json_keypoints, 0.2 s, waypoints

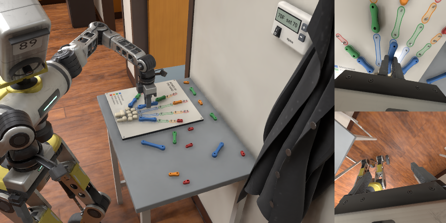R 264 -305 295, 0 0 -100, 0 -100 0, 110. L 301 399 49, 0 0 -100, 58 -81 0, 11. Base. Camera 644 -665 910, -18 76 -63, 97 24 1
{"right": {"points": [264.2, -304.8, 414.9, 264.4, -239.7, 295.0, 264.2, -369.7, 294.9]}, "left": {"points": [300.9, 399.1, 168.6, 310.0, 386.3, 48.7, 291.8, 411.5, 48.6]}, "base": [0.0, 0.0, 0.000]}

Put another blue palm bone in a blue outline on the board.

{"right": {"points": [264.3, -304.9, 414.8, 264.4, -239.8, 294.8, 264.3, -369.8, 294.8]}, "left": {"points": [301.0, 399.6, 162.6, 306.6, 391.7, 42.6, 294.8, 408.0, 42.7]}, "base": [-0.1, 0.0, 0.000]}
